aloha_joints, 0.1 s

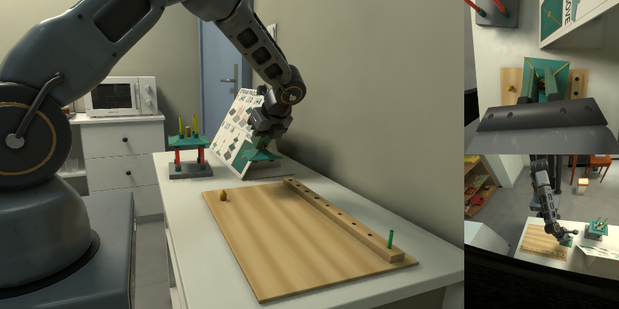R joints -24 39 88 47 52 74, 512 320 146, -10 59 -80, 98 18 1, 14. Torso joints 451. Base. Camera 211 -394 320, 29 92 -27, 96 -30 0
[-0.419, 0.688, 1.539, 0.814, 0.915, 1.297, 0.15, 0.451, 0.000, 0.000, 0.000]

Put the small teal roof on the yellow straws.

[-0.503, 0.608, 1.550, 0.790, 0.918, 1.418, 0.00, 0.451, 0.000, 0.000, 0.000]
